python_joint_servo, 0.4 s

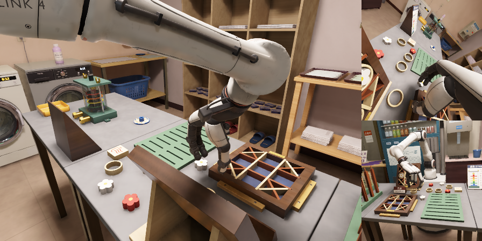R joints 16 19 90 13 84 -133, 631 -36 89, 11 -7 -99, 21 98 -4, 64, tips 22 25 177, 34 111 178, 9 110 178, -14 57 94, -30 55 85. Torso joints 303. Base. Camera 237 -324 416, 64 65 -40, 71 -71 -2
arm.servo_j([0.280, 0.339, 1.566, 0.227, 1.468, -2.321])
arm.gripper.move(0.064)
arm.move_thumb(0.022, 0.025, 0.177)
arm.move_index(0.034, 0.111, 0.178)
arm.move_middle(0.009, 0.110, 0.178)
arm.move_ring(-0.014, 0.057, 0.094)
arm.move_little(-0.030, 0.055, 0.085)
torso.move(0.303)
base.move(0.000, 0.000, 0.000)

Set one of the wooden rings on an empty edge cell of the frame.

arm.servo_j([0.152, 0.368, 1.548, 0.128, 1.667, -2.520])
arm.gripper.move(0.059)
arm.move_thumb(0.022, 0.026, 0.177)
arm.move_index(0.034, 0.106, 0.178)
arm.move_middle(0.009, 0.107, 0.178)
arm.move_ring(-0.014, 0.057, 0.095)
arm.move_little(-0.029, 0.055, 0.085)
